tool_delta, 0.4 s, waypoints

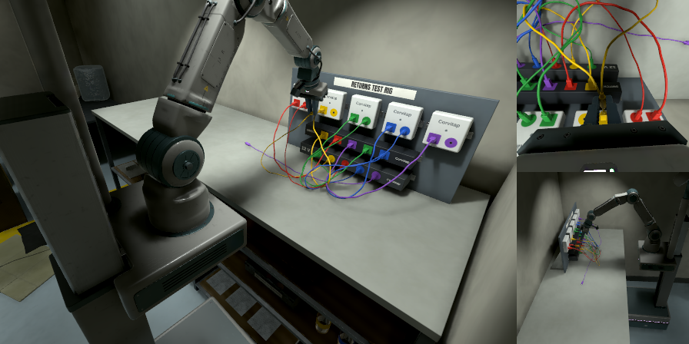R 215 312 1000, 25 91 34, -80 -1 60, 12. Base. Camera 551, 1 51 86, 100 -2 0

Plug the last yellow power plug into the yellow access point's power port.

R482452522507500513489 B500500500
